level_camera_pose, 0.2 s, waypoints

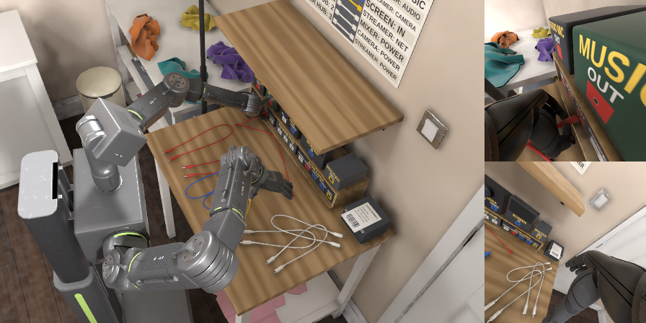R 119 1056 728, 0 100 0, 97 0 23, 81, tips 13 -10 103, 18 89 104, 3 90 105, -11 90 102, -24 88 86. L 133 1369 1320, 50 86 7, 48 -21 -85, 0, tips 14 -30 90, 16 -47 91, 5 -38 52, -9 -36 47, -18 -35 43. Base. Camera 1395, 3 78 62, 100 -4 0
R530764432500600500597500523081t500500500i500500500m500500500r500500500l500500500 L533842580550586507548479415000t500500500i500500500m500500500r500500500l500500500 B500500500

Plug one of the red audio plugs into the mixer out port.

L535842581551586507548479415000t505477484i506522482m500500499
